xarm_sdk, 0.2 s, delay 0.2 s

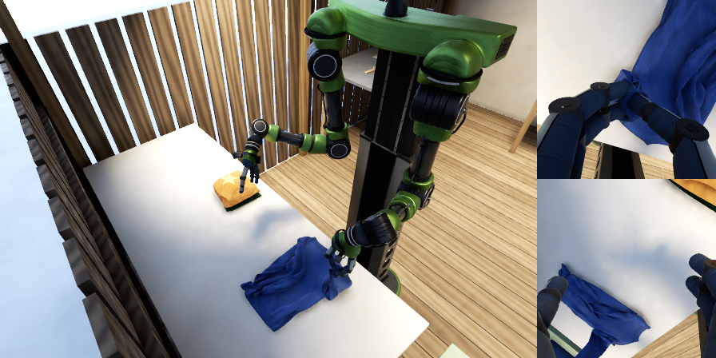R 405 -305 203, 34 21 -92, -78 -49 -40, 118, tips 0 -68 145, 12 67 146, -12 67 147. L 415 217 197, 21 -1 -98, 29 -95 7, 0, tips 0 8 145, 12 -6 146, -12 -5 147. Base. Camera 919 590 1134, -43 -62 -66, -79 61 -5
right.set_servo_cartesian([404.6, -305.2, 202.6, -156.6, 0.1, -58.0])
right.set_gripper_position(798)
right.move_thumb(0.0, -68.4, 145.5)
right.move_index(11.5, 67.5, 146.5)
right.move_middle(-11.5, 66.8, 146.6)
left.set_servo_cartesian([414.8, 216.8, 197.3, 176.0, -11.7, 17.8])
left.set_gripper_position(0)
left.move_thumb(0.0, 8.2, 145.0)
left.move_index(11.5, -6.1, 146.4)
left.move_middle(-11.5, -5.3, 146.7)
base.move(0.0, 0.0, 0.0)

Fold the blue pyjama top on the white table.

right.set_servo_cartesian([404.5, -305.0, 202.6, -156.6, 0.2, -58.0])
right.set_gripper_position(799)
right.move_thumb(0.0, -67.8, 145.3)
right.move_index(11.5, 67.2, 146.5)
right.move_middle(-11.5, 66.4, 146.4)
left.set_servo_cartesian([423.7, 152.6, 230.7, 172.8, -19.1, 8.4])
left.set_gripper_position(1)
left.move_thumb(0.0, -15.1, 131.8)
left.move_index(11.5, 11.9, 137.3)
left.move_middle(-11.5, 14.1, 136.8)
base.move(-0.1, 0.0, 0.0)
